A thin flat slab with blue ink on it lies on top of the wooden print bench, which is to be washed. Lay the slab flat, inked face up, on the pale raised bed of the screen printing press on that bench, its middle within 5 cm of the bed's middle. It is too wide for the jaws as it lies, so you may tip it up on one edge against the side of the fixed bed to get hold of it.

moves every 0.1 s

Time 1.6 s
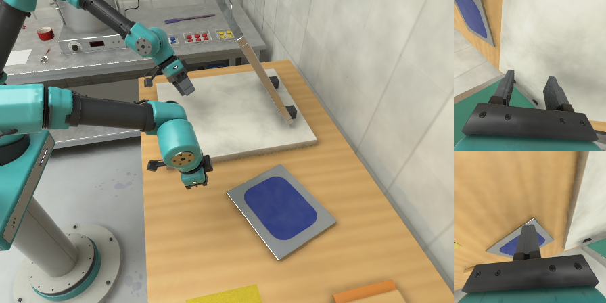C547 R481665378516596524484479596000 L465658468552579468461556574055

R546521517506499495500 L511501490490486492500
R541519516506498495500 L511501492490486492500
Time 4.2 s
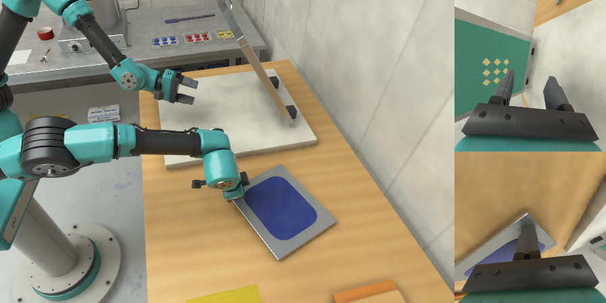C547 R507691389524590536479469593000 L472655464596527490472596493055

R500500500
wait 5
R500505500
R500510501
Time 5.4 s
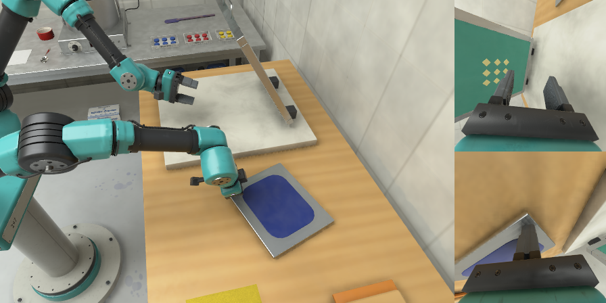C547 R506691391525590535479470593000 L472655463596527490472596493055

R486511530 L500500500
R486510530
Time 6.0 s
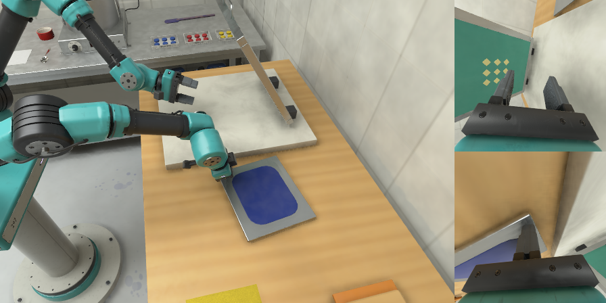C547 R498691408525590535479470593000 L472655463596527490472596493055

R495510510
R496510507 L500500501
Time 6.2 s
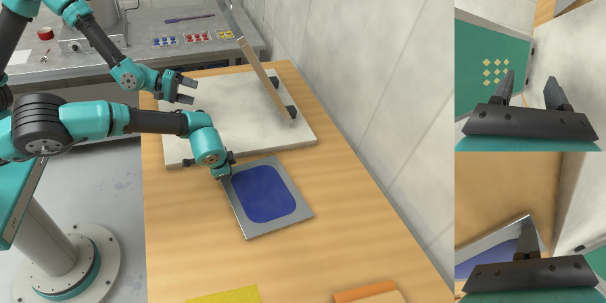C547 R498691409525590535479470593000 L472655463596527490472596493055

hold
hold
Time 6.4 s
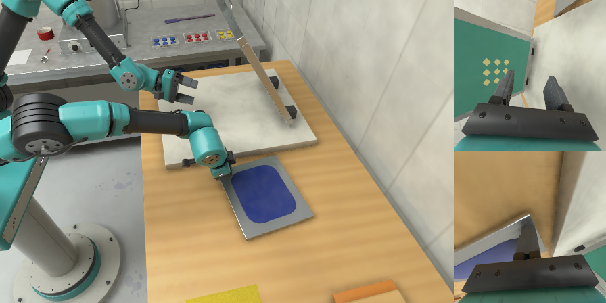C547 R498691409525590535479470593000 L472655464596527490472596493055

R497504504
R498498503
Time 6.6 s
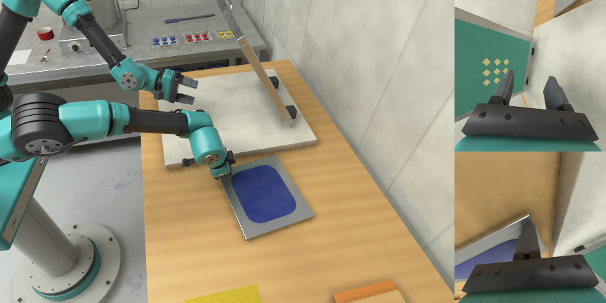C547 R497691409524591535479470593000 L472655464596527490472596493055

R502489498499500497500
R508480488498499493500
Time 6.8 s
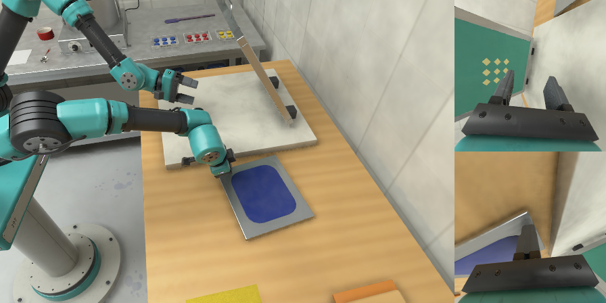C547 R498689409526590534478471593000 L472655464596527490472596493055

R514484475497499491500 L500500500
R520494465496499491500
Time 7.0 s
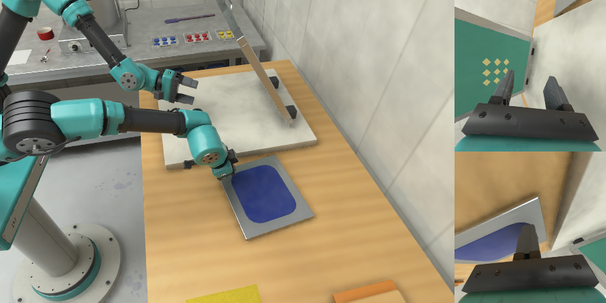C547 R502685402533589532475476594000 L472655464596527490472596493055

R524498459496499492500
R526499455497500493500 L500500500
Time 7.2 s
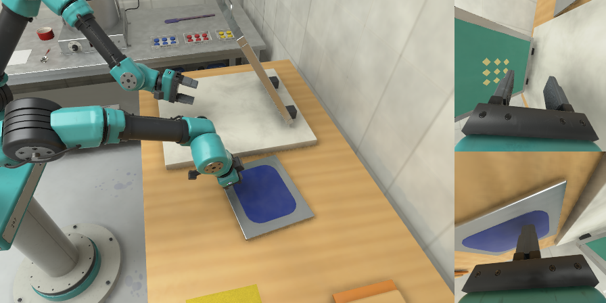C547 R508685392538588530473480594000 L472655464596527490472596493055

R526500453498500494500
R525500454498499495500
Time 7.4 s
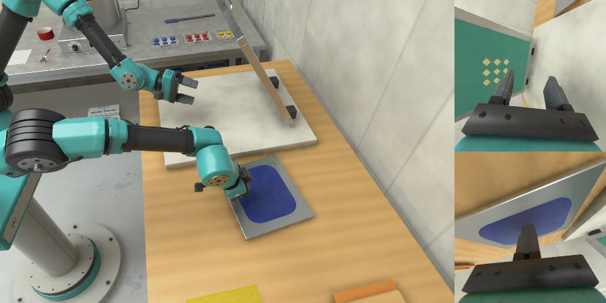C547 R513685382541587529472482594000 L472655464596527490472596493055

R526500453498500495500
R526500453498500494500
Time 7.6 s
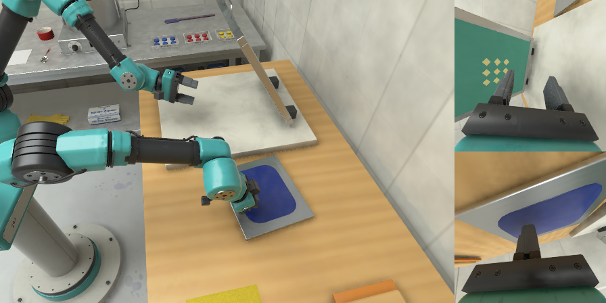C547 R519685372544585528471484594000 L472655464596527490472596493055

R526500453497499494500
R525500455497500495500
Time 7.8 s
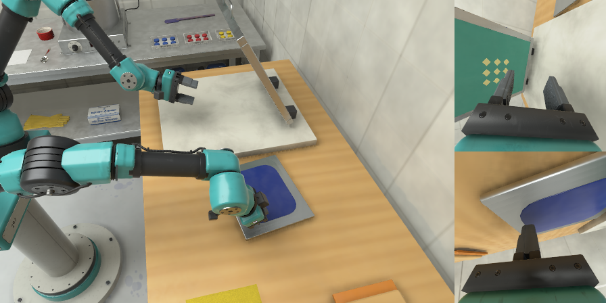C547 R525684362548584526470488595000 L472655464596527490472596493055

R523500460497500494500
R520502466497499493500
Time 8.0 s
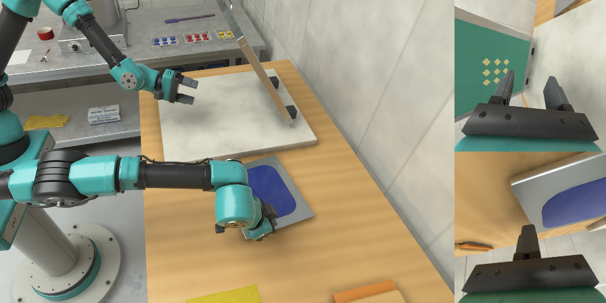C547 R528685355550583525469490595000 L472655464596527490472596493055

R514507476498499494500
R507514488498500495500
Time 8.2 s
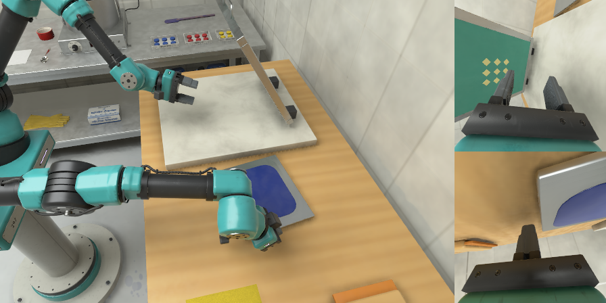C547 R532687349554580524468494595000 L472655464596527490472596493055

R503517497
R499516504
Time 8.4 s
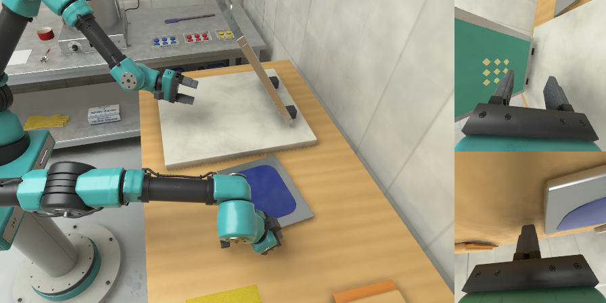C547 R532691349556580523468495595000 L472655464596527490472596493055

R495511511500501501500
R492503516
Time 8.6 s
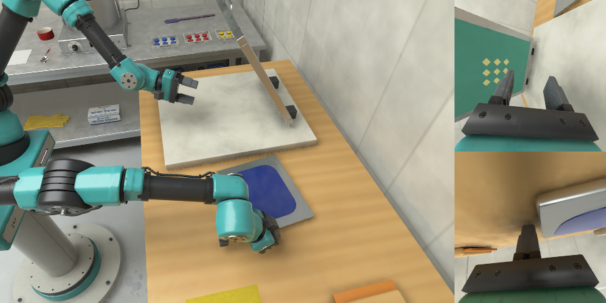C547 R531692352555580523469495595000 L472655464596527490472596493055

R488500520499503503500
R486500519498505505500
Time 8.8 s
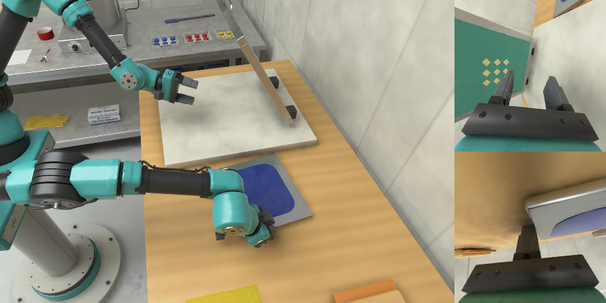C547 R528693355554582520472495596000 L472655463596527490472596493055

R488500518499504505500
R491500513500504504500 L500500500
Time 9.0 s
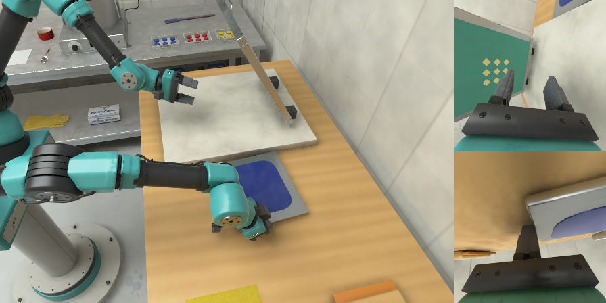C547 R526693358552584518475495597000 L472655464596527490472596493055

R494500510500503503500
R495500509500502503500
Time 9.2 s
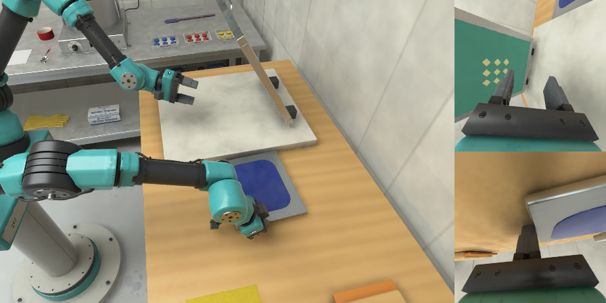C547 R524693359551585516477496597000 L472655463596527490472596493055

R497500508 L500500500
R499500507501501501500
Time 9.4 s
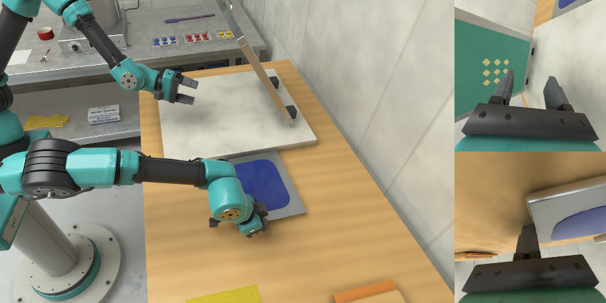C547 R524693360550586515478496597000 L472655463596527490472596493055

hold
hold
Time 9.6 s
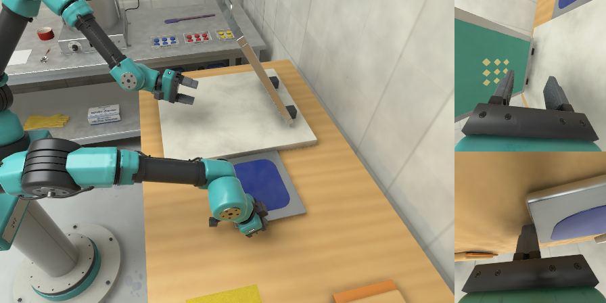C547 R524693360549586514478496598000 L472655463596527490472596493055

hold
R499498508
R498496511
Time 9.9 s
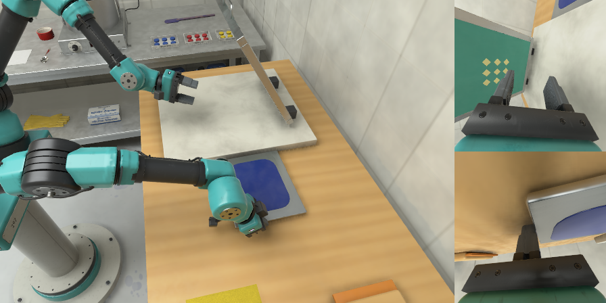C547 R524693360549586514478496598000 L472655464596527490472596493055

R499494510
R499491509
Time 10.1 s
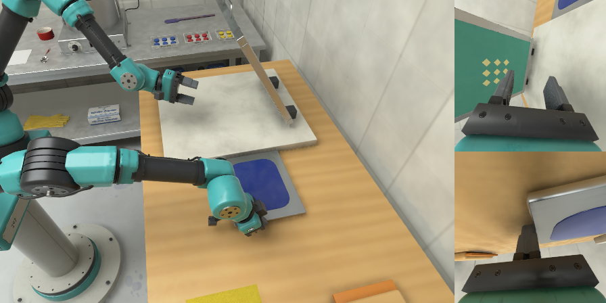C547 R523693360549586514479497598000 L472655463596527490472596493055

R499485509 L501502494499499499500
R499480510 L502504486497498498500
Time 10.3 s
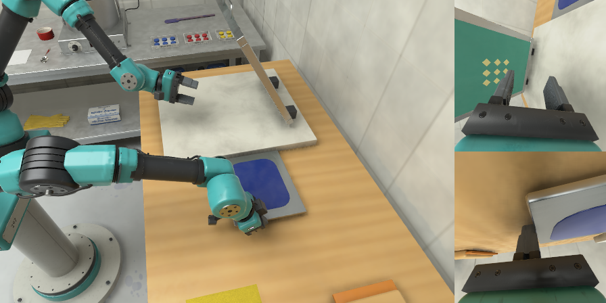C547 R523692360549586513479497598000 L472655463596527491472596493055

R499475510 L505506473495496497500
R499473511 L507508463493494496500
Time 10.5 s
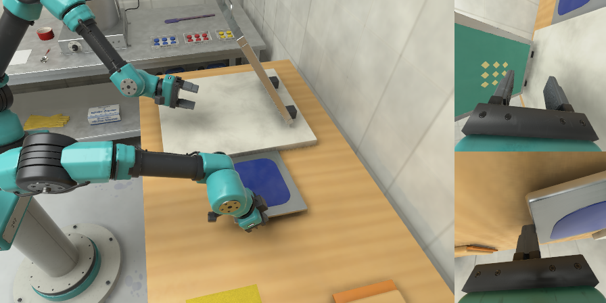C547 R523686360550586513479497598000 L473657457597524492475596488055

R499472512 L508511454492494495500
R498472514 L509512451491493494500
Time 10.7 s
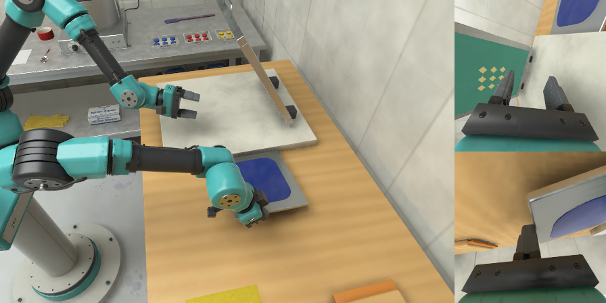C547 R523681361550586513478497598000 L475659447598520496479596481055

R498473515 L509512451491492494500
R498474516 L509513450491493494500
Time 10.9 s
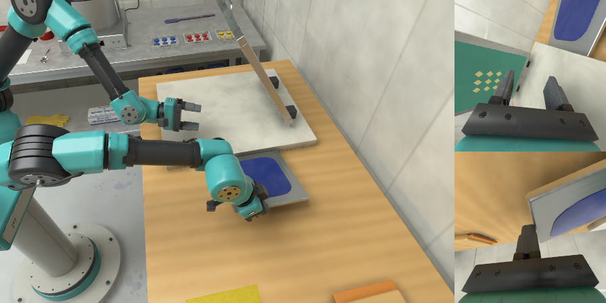C547 R523675362550586513479497598000 L477662436599516501485595473055

R498475517 L509513450491493494500
R497476518 L509512450491493494500
